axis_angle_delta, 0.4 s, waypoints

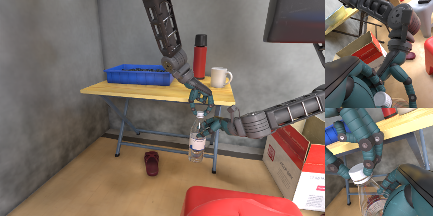R 277 -71 389, 75 34 -58, 42 -91 1, 53, tips 16 20 124, 20 88 126, 3 88 125, -13 83 122. L 285 -77 472, 0 -1 -100, 80 60 0, 23, tips 16 -29 124, 24 -66 125, 6 -67 125, -10 -43 55. Base. Camera -10 561 740, 56 -75 -34, -80 -60 0

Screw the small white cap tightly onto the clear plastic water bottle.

right position: 0.0 0.0 0.1; rotation: -0.37 -0.15 0.92 0.1; gripper: 3.8; thumb: 0.3 3.2 -1.1; index: -0.1 -2.0 -0.2; middle: 0.0 -1.3 -0.2; ring: 0.1 -0.2 0.0
left position: 0.0 -0.2 -0.1; rotation: 0.00 -0.01 -1.00 43.5; gripper: 0.8; thumb: 0.2 -3.1 -1.3; index: -0.2 1.6 -0.5; middle: -0.1 1.6 -0.7; ring: 0.0 0.1 0.1
base: 0.0 0.0 0.0
